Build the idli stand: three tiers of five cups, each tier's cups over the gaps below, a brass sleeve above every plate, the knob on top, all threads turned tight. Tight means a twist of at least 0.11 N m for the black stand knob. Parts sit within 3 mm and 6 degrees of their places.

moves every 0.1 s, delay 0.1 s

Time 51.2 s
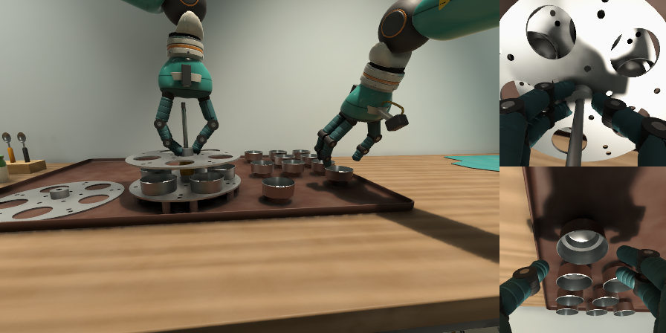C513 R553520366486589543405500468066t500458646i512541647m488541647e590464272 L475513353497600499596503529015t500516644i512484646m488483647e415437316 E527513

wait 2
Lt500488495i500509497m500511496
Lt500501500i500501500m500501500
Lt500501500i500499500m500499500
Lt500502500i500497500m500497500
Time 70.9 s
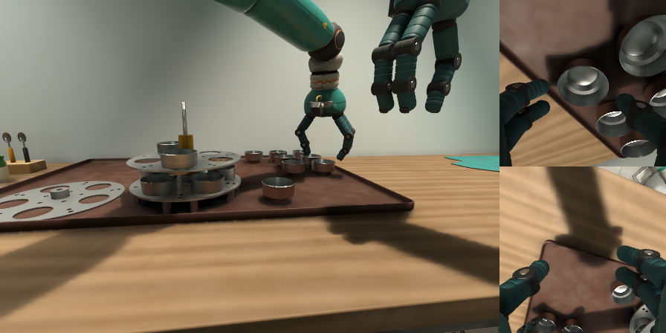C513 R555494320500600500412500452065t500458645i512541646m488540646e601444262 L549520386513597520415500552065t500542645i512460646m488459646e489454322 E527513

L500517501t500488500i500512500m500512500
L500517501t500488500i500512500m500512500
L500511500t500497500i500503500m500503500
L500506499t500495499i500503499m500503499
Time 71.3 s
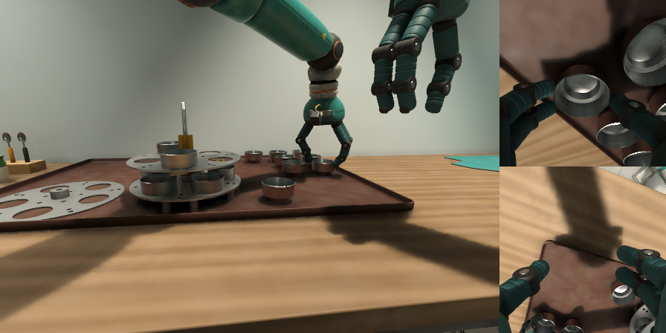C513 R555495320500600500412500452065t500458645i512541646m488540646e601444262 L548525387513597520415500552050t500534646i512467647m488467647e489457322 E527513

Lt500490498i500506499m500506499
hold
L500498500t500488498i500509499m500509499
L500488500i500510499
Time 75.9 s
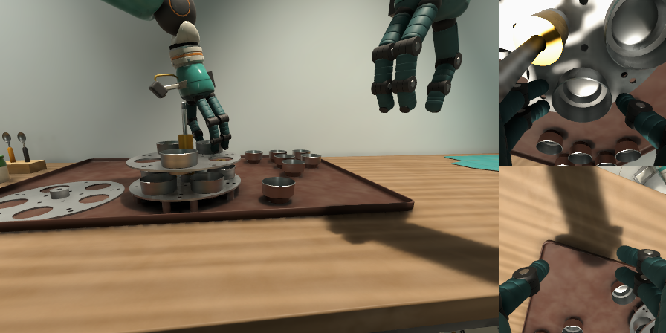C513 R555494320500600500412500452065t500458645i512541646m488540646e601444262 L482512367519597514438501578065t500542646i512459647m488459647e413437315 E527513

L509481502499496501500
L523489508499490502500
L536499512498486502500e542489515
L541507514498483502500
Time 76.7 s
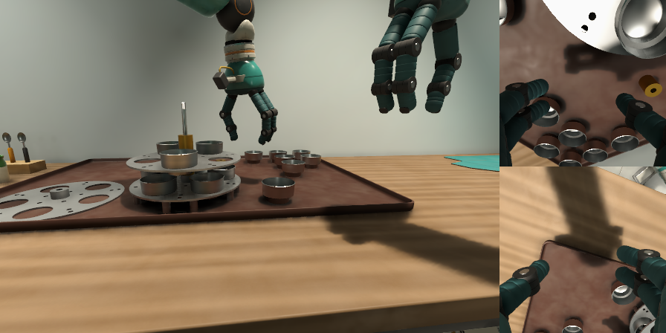C513 R555494320500600500412500452065t500458645i512541646m488540646e601444262 L505510375510598514415500553065t500542646i512459647m488459647e442434324 E527513

L543515515498482501500
L542516516498482501500
L534515513499486501500
L521512508500492500500
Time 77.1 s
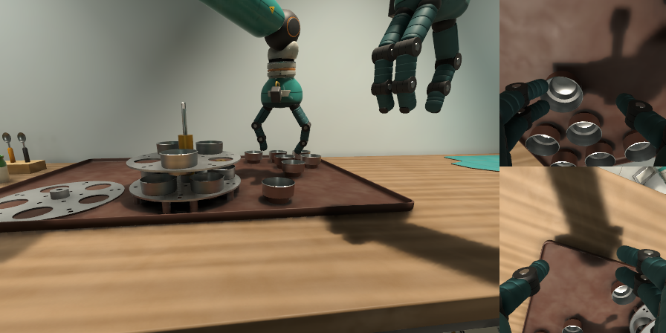C513 R555494320500600500412500452065t500458645i512541646m488540646e601444262 L526517383503599511403500525065t500542646i512459647m488459647e472446327 E527513

L509507504501496499500
hold
L499500501500500500500
hold
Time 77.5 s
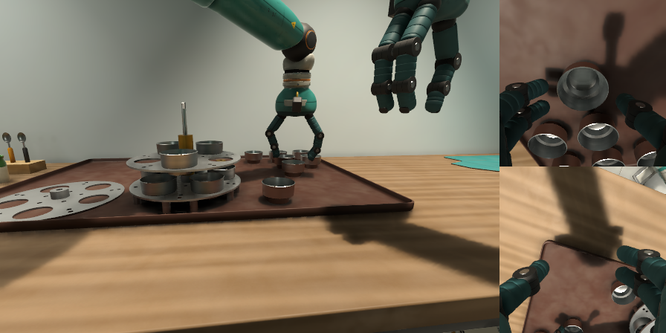C513 R555494320500600500412500452065t500458645i512541646m488540646e601444262 L530520384503599512402500520065t500542646i512459647m488459647e476449326 E527513

hold
L501509500t500492500i500508500m500508500
L501517500t500488500i500512500m500512500
L500516500i500512500m500512500
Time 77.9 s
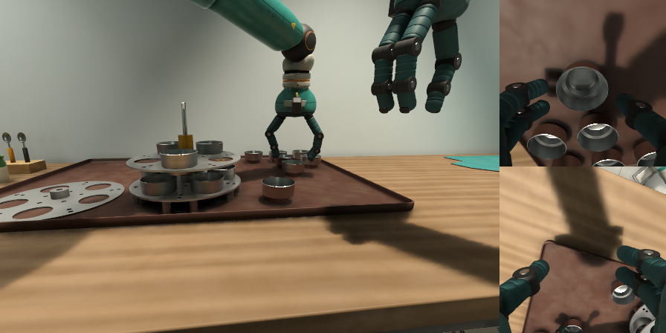C513 R555494320500600500412500452065t500458645i512541646m488540646e601444262 L530522384502599512402500520063t500541646i512460647m488460647e476450326 E527513

L500510500t500497499i500503499m500503499
Lt500494498i500503499m500504499
Lt500489497i500506498m500507498
Li500506499
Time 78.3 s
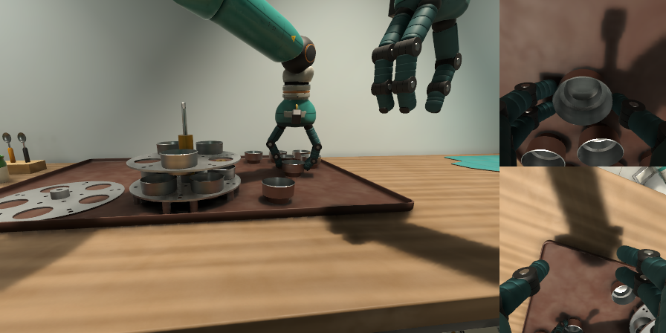C513 R555494320500600500412500452065t500458645i512541646m488540646e601444262 L530526384502599512402500520050t500534645i512467646m488467646e476452327 E527513

L500500499t500489498i500508499m500509499
L499491499t500489498
L495481497500501500500
L485473488500506500500
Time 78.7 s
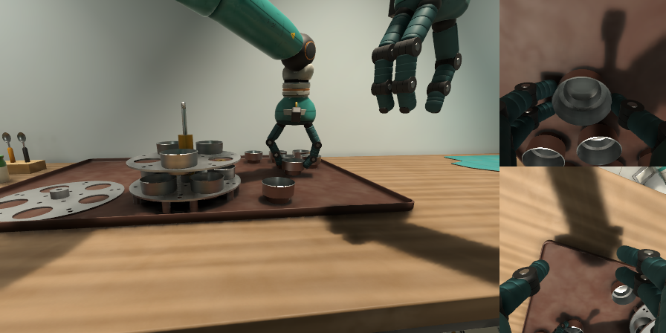C513 R555495320500600500412500452065t500458645i512541646m488540646e601444262 L529524384502599512402500520048t500533645i512468646m488467647e476451327 E527513

L474473478500510500500
L468475472500512500500
L466479470500512500500e452469493
L465483470499513500500e453476491
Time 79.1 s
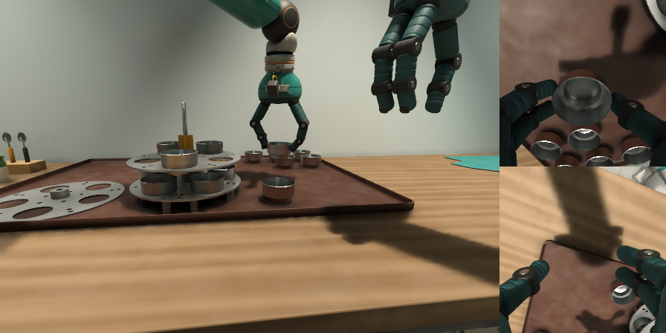C513 R555494320500600500412500452065t500458645i512541646m488540646e601444262 L518513374504599512406500535048t500533645i512468646m488467647e459437326 E527513

L465485469499514500500e453483490
L465487469499514500500e453488488
L464489468499513500500e453497489
L463494468499513501500e450506489
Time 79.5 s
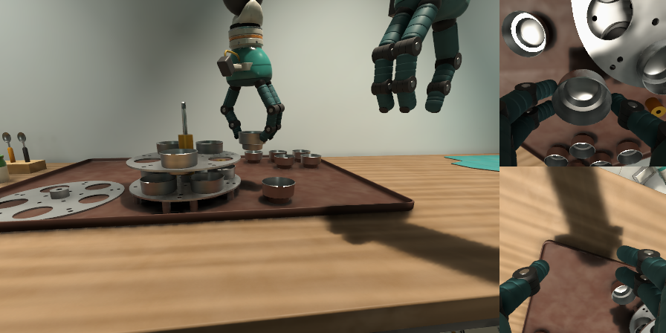C513 R555494320500600500412500452065t500458645i512541646m488540646e601444262 L503506360507599511415500553048t500533645i512468646m488467647e438429321 E527513

L466499471499513501500
L478506481499509500500
L491510491500504500500
L498507497
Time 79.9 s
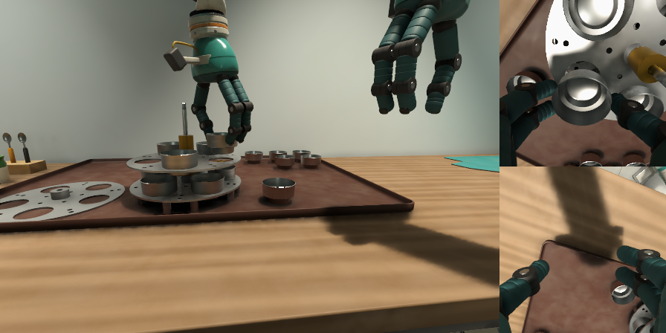C513 R555495320500600500412500452065t500458645i512541646m488540646e601444262 L491508349508599510425500566048t500533645i512468646m488467647e419432316 E527513

hold
L500500500499500500500
hold
hold
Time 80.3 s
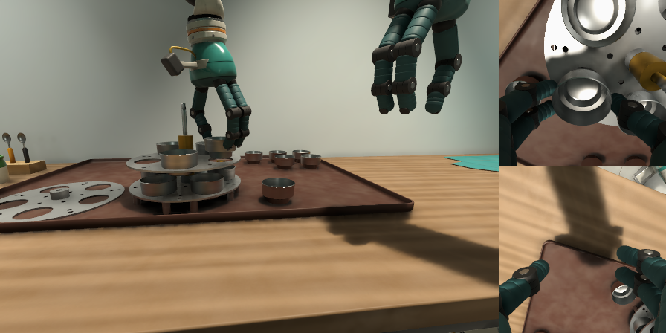C513 R555495320500600500412500452065t500458645i512541646m488540646e601444262 L491508349508599509425500566048t500533645i512468646m488467647e419432316 E527513

L500500501
L499502501
L499504501499500500500
L500505500
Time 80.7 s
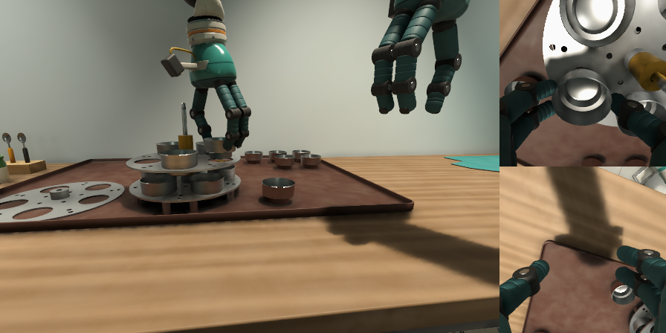C513 R555495320500600500412500452065t500458645i512541646m488540646e601444262 L490509350508599508425501566048t500533645i512468646m488467647e419433316 E527513

L501505500
L500505500
L500505500
L500505500
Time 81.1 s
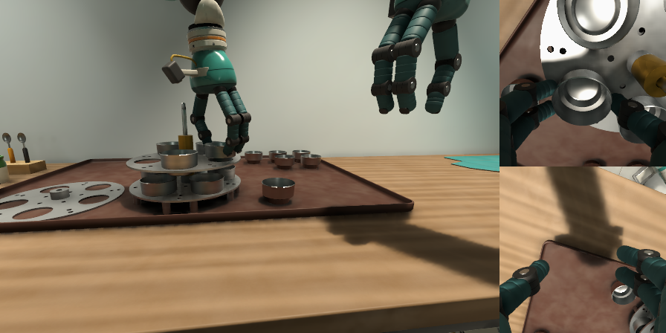C513 R555495320500600500412500452065t500458645i512541646m488540646e601444262 L490511350508599508425501566048t500533645i512468646m488467647e419433317 E527513

L500504500
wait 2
Lt500492499i500506499m500507499
Lt500497500i500502500m500502500
Lt500501500i500499500m500499500
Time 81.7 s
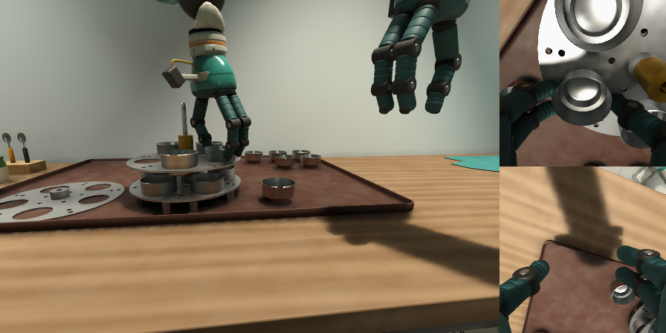C513 R555495320500600500412500452065t500458645i512541646m488540646e601444262 L491513350508599508425501566048t500533645i512468646m488467647e420434317 E527513

Lt500502500i500498500m500498500
Lt500503500i500497500m500497500
Lt500504500i500496500m500496500
Lt500507500i500494500m500494500
hold
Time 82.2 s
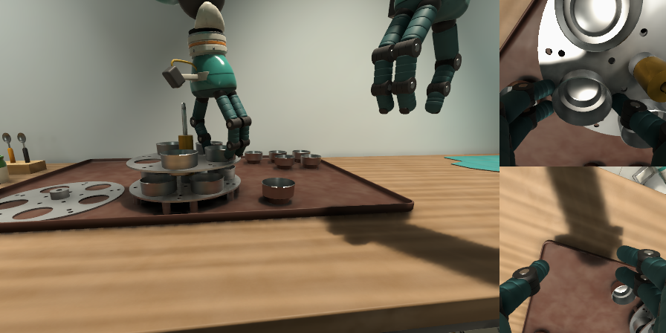C513 R555495320500600500412500452065t500458645i512541646m488540646e601444262 L491512350508599508425501566055t500536645i512465647m488464647e420434317 E527513

Li500496500
hold
L500498500
L500488500
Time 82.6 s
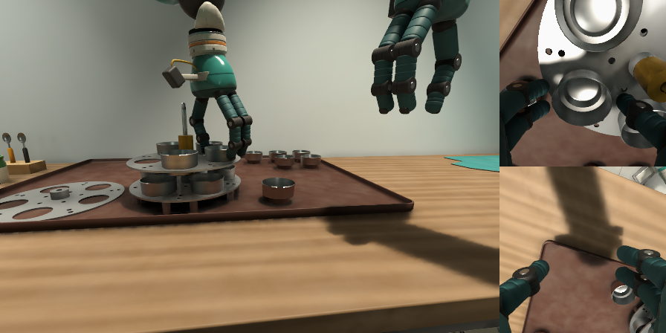C513 R555495320500600500412500452065t500458645i512541646m488540646e601444262 L491512350508599508425501566065t500542645i512460647m488460647e420434317 E527513

L503478501
L516481509499502501500
L532491516498505503500e540492512
L542509510497507504500e552497516
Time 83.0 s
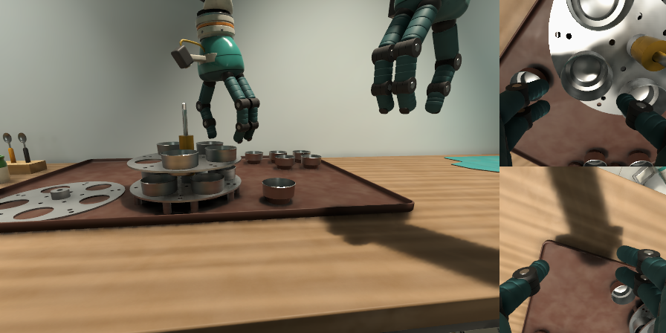C513 R555495320500600500412500452065t500458645i512541646m488540646e601444262 L495505352508599507427501568065t500542645i512460647m488459647e422432317 E527513

L544523497497508504500e552504515
L538530481497508504500
L529530471497507503500
L518523475498505502500
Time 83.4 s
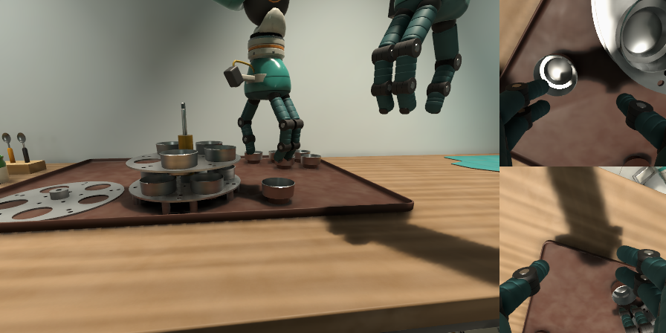C513 R555495320500600500412500452065t500458645i512541646m488540646e601444262 L513515348501600501435500576065t500542645i512460647m488459647e444432324 E527513

L508515486
L502508494
hold
hold
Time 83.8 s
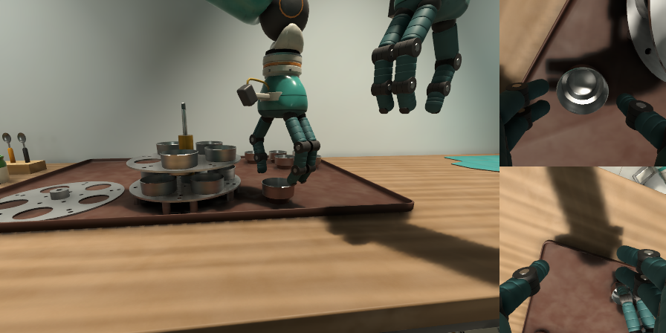C513 R555495320500600500412500452065t500458645i512541646m488540646e601444262 L516521343500600500437500578065t500542645i512460647m488459647e450435325 E527513

hold
L500508500t500491500i500508500m500508500
L499515500t500488500i500512500m500512500
L499514500t500488500m500512500
L500509500t500497500i500503500m500503500
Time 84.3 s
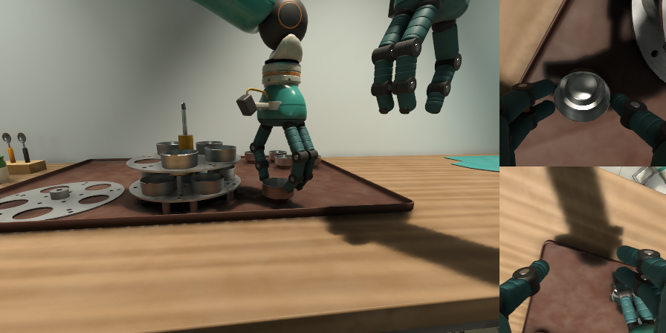C513 R555495320500600500412500452065t500458645i512541646m488540646e601444262 L516525343500600500437500578050t500534646i512468647m488467647e450437326 E527513

L500505500t500494499i500503499m500504499
Lt500490497i500506498m500507498
hold
L500499500t500488498i500508499m500510498
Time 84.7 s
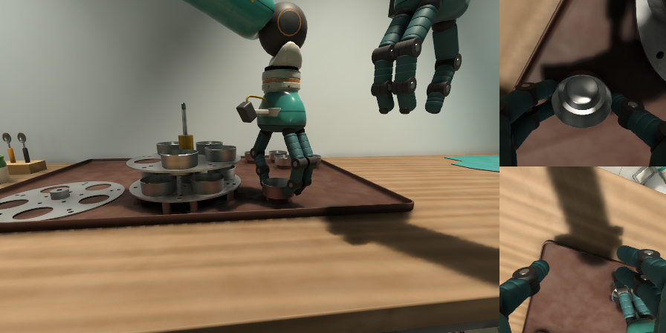C513 R555495320500600500412500452065t500458645i512541646m488540646e601444262 L516527343500600500437500578048t500533645i512468646m488467647e450437326 E527513

L499489500t500489498
L498477499500501500500
L491466495500502500500
L481459491500503500500e475479488
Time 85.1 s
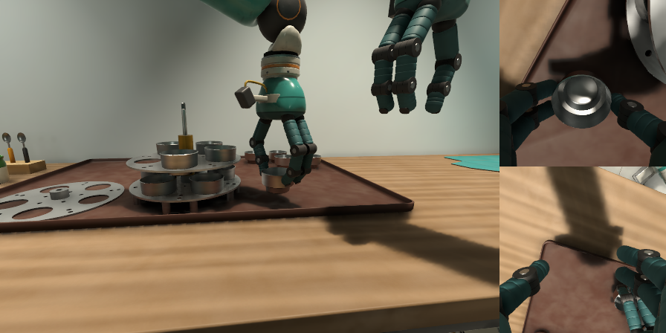C513 R555495320500600500412500452065t500458645i512541646m488540646e601444262 L515520342500600500438500579048t500532645i512468646m488467646e449435325 E527513

L472458489500505500500
L467462488500506500500
L463466490500506500500
L460470492499507501500
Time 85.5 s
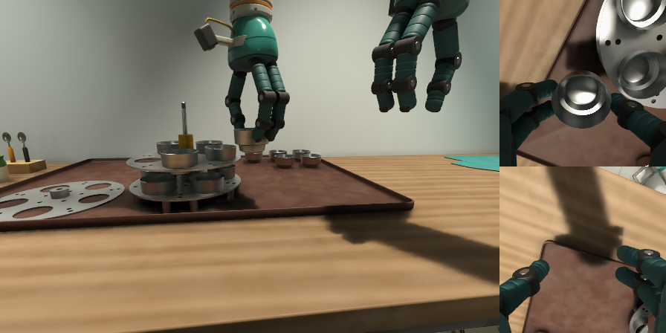C513 R555494320500600500412500452065t500458645i512541646m488540646e601444262 L503502337501600501444500583048t500532645i512468646m488467646e434427319 E527513

L456474496499508501500e456509487
L454478501500508501500
L452485507500509500500
L452492512499509500500
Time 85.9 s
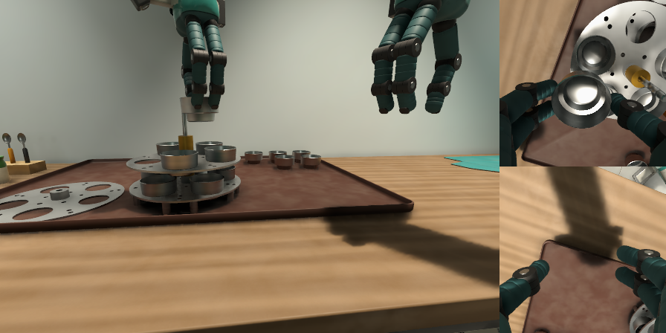C513 R555495320500600500412500452065t500458645i512541646m488540646e601444262 L483492336500600500455500589048t500532645i512468646m488467646e414430312 E527513

L454504517500508501500
L459517519500507501500
L469531516500506501500
L480540512500504500500
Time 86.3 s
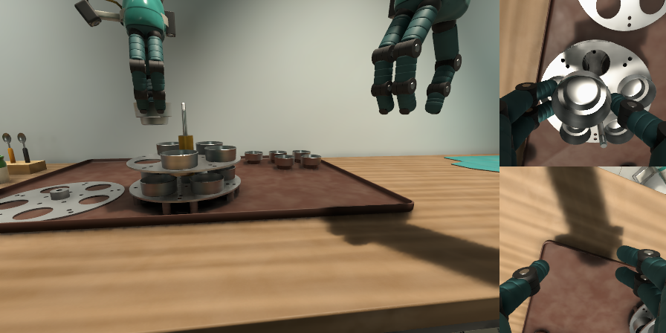C513 R555495320500600500412500452065t500458645i512541646m488540646e601444262 L463496343500600500465500594048t500532645i512468646m488467646e400438306 E527513

L491533507
L497520502
L500509500
hold
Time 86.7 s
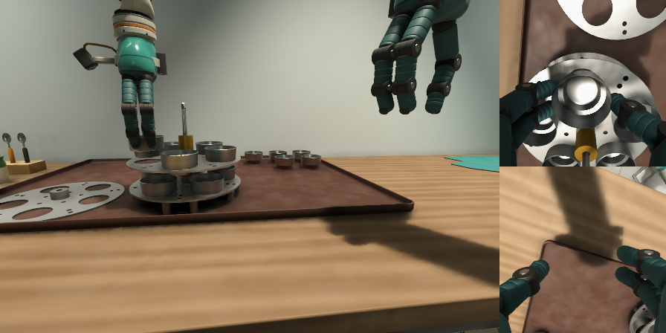C513 R555495320500600500412500452065t500458645i512541646m488540646e601444262 L459508346500600500468500595048t500532645i512468646m488467646e397442305 E527513

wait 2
L500501500500500501500
L500503500499500502500
L500505500499500502500
L500505500
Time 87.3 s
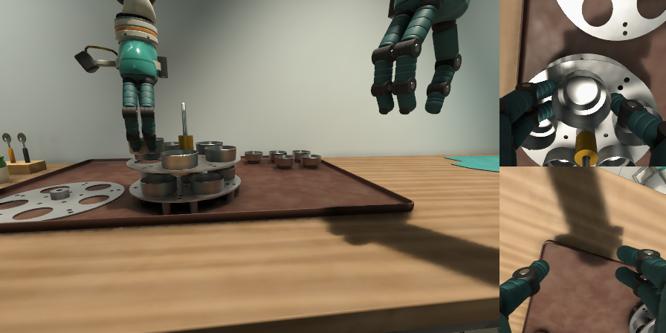C513 R555495320500600500412500452065t500458645i512541646m488540646e601444262 L459509346499600499468500595048t500532645i512468646m488467646e398442305 E527513

L500505500
L500505500
L500505500
L500504500
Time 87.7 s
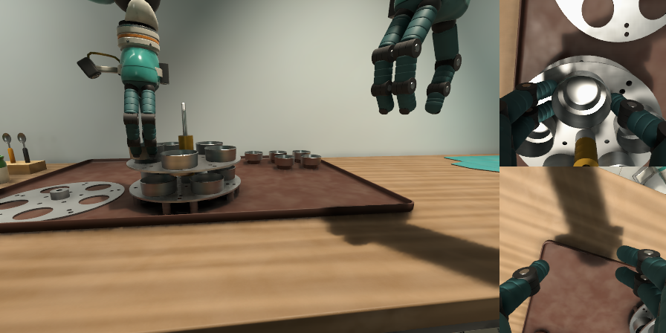C513 R555495320500600500412500452065t500458645i512541646m488540646e601444262 L459511346498600499468500595048t500532645i512468646m488467646e399442306 E527513

L500503500
hold
hold
hold
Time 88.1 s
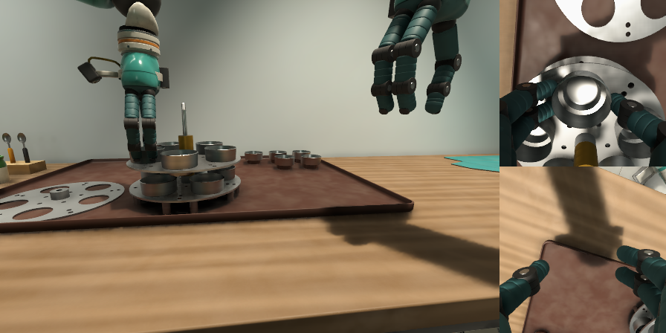C513 R555495320500600500412500452065t500458645i512541646m488540646e601444262 L459513346498600499468500595048t500533645i512468646m488467646e399442306 E527513

Lt500494499i500504499m500505499
Lt500501500i500501500m500501500
Lt500502500i500498500m500498500
Lt500502500i500497500m500497500
Lt500503500i500496500m500496500
Lt500507500i500493500m500493500
hold
